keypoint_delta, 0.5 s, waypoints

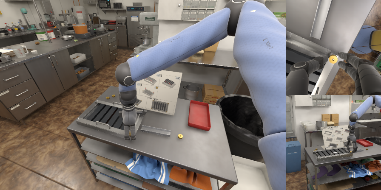R -67 570 443, 0 100 -2, 4 -2 -100, 30, tips 0 -27 176, 15 25 178, -15 26 178. Head -9 35. Camera 633, 0 58 81, 100 0 0

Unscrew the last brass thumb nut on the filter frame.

R501500500544501484452501518t500500500i500500500m500500500
